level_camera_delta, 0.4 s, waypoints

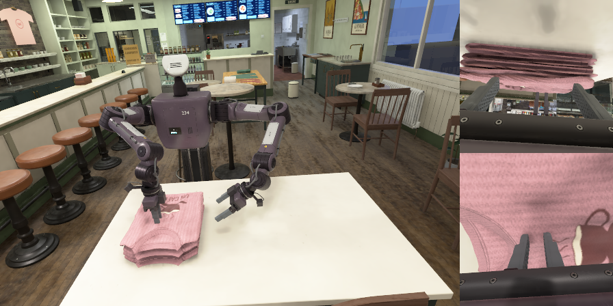R -330 647 831, 0 100 0, 0 0 100, 21. L -87 645 866, -82 58 -1, 1 0 -100, 109. Base. Camera 752, -3 42 91, 100 7 0

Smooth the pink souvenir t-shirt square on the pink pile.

R500516500500499500500 L500500500 B500500500
